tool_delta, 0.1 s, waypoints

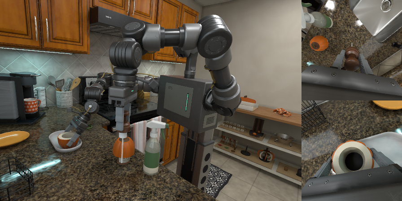R -414 430 789, -50 77 -40, -63 0 78, 110. L -72 193 474, 0 100 0, -23 0 -97, 41. Base. Camera 480, 2 23 97, 100 -8 0

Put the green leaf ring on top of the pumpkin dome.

R507504459501501499500 L501500500500500500490 B501500500
